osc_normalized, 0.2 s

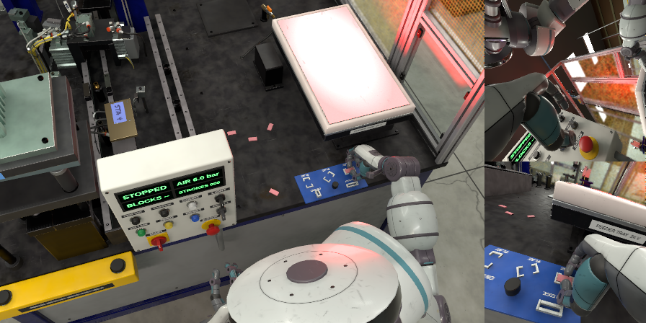R 360 -666 9, 24 21 -95, 85 -51 10, 2, tips 25 41 133, 27 72 135, 9 55 81. L 335 -37 181, 78 -60 14, 48 44 -76, 50, tips 21 -23 153, 30 -93 154, 6 -93 154. Base. Camera -23 203 1413, 41 -36 -84, -68 -74 -1

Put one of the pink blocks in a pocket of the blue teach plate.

[-0.002, -0.005, -0.008, 0.059, 0.095, -0.001, 1.00, 0.000, 0.000, 0.000, 0.000, 0.000, 0.000, 0.000, 0.000, 0.000, 0.000, 0.000, 0.000, 0.000, 0.000, 0.000, 0.15, 0.000, 0.000, 0.000, 0.000, 0.000, 0.000, 0.000, 0.000, 0.000, 0.000, 0.000, 0.000]
